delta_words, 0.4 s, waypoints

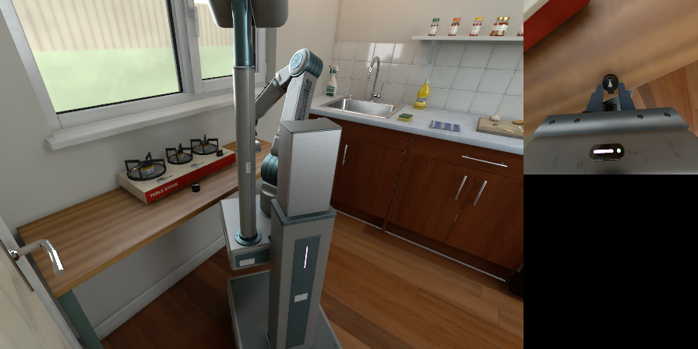R -62 562 1111, -1 100 1, 89 0 46, 27. Base. Camera 605, 0 48 88, 100 0 0

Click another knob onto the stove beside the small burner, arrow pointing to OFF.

R down 15 tipaway 0 B500500500
